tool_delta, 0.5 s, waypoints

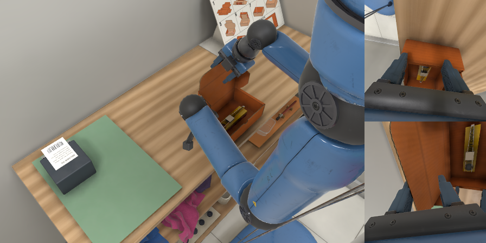R 117 664 742, -36 87 35, 62 50 -61, 52. L 88 816 613, 30 90 31, -72 0 70, 70. Base. Camera 890, -1 78 63, 100 1 0

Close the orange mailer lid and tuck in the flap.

R500508506534500501448 L503499504500501500499
